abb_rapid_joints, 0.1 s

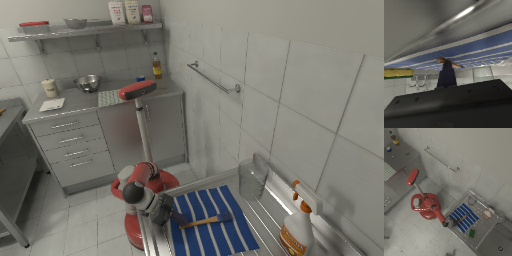R joints 53 42 -15 25 61 93 111, 552 -436 918, 76 21 -61, -34 94 -10, 0. Torso joints 188. Camera 822 -875 1641, -37 77 -52, 91 41 -5
MoveAbsJ [52.7,42.0,-14.7,24.9,60.9,93.2,110.7], vmax, fine, tool0;
g_MoveTo 0.0;
Set_torso [188.0];

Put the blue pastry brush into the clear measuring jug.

MoveAbsJ [52.6,42.2,-14.7,24.8,60.7,93.2,110.8], vmax, fine, tool0;
